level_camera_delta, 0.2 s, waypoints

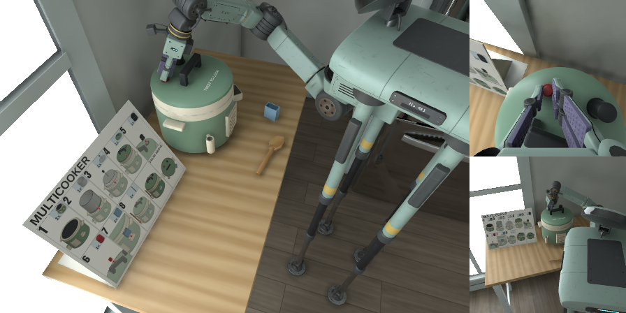R -213 642 832, -40 91 0, 1 1 100, 16. Base. Camera 911, 0 79 62, 100 0 0

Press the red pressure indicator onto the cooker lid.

R500496500500500501516 B500500500
